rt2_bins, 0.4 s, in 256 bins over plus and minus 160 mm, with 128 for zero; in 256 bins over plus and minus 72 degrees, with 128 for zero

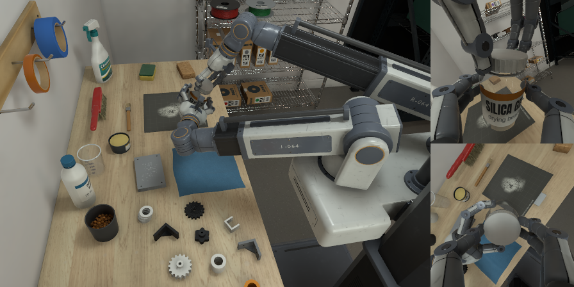R 436 495 230, 23 40 -89, 61 -77 -19, 52, tips 0 -36 145, 12 33 146, -12 33 146. L 444 517 183, 95 -30 -4, -29 -85 -44, 63, tips 0 40 145, 12 -40 147, -12 -40 147. Camera -424 639 817, 69 -15 -70, -18 -98 4

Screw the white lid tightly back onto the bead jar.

0 128 128 128 132 140 104 181 128 128 128 128 128 128 128 128 128 128 128 128 128 128 128 158 128 128 128 128 129 127 128 129 127
